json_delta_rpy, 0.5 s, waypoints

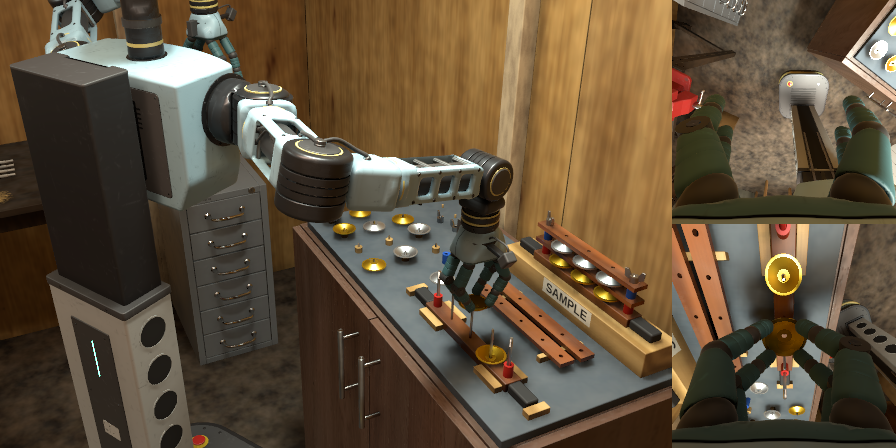R 187 -571 123, 0 0 -100, -86 50 0, 21, tips 19 -18 130, 19 19 130, -19 18 131, -19 -17 131. L 362 172 332, 0 0 -100, 0 -100 0, 112, tips 19 66 131, 19 -66 131, -19 -66 131, -19 66 131. Base. Camera -776 -1010 831, 70 53 -48, 59 -81 -2

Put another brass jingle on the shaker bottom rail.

{"right": {"position": {"x": 1.0, "y": 0.3, "z": -8.2}, "grip": 0.05, "thumb": {"thumb_x": -0.3, "thumb_y": 5.4, "thumb_z": -1.4}, "index": {"index_x": 0.0, "index_y": -11.4, "index_z": -4.0}, "middle": {"middle_x": 0.0, "middle_y": -12.7, "middle_z": -4.9}, "ring": {"ring_x": 0.0, "ring_y": 13.8, "ring_z": -5.6}}, "left": {"position": {"x": -0.1, "y": 0.0, "z": 0.0}, "rotation": {"roll": 0.0, "pitch": -0.1, "yaw": 0.0}}, "base": {"forward": -0.1, "left": 0.1, "turn_left": 0.0}}
